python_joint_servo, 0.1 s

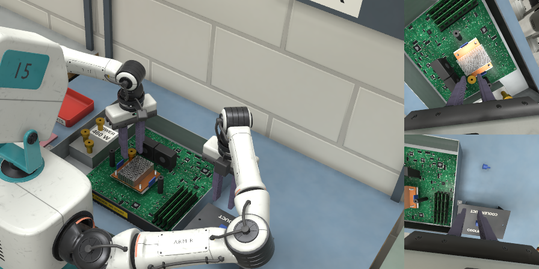R joints 123 59 -106 103 -70 99 -138, 428 -306 100, 0 0 -100, 3 -100 0, 34. L joints 108 14 -95 87 -73 90 -41, 453 16 54, 0 0 -100, -92 38 -1, 34. Torso joints 219. Base. Camera -529 -819 1265, 64 40 -66, 58 -81 7
right.servo_j([2.153, 1.027, -1.843, 1.797, -1.227, 1.728, -2.414])
right.gripper.move(0.034)
left.servo_j([1.889, 0.240, -1.662, 1.510, -1.266, 1.573, -0.709])
left.gripper.move(0.034)
torso.move(0.219)
base.move(0.000, 0.000, 0.000)

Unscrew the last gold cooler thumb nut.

right.servo_j([2.155, 1.026, -1.842, 1.795, -1.225, 1.730, -2.414])
left.servo_j([1.868, 0.243, -1.632, 1.509, -1.286, 1.595, -1.175])
torso.move(0.218)
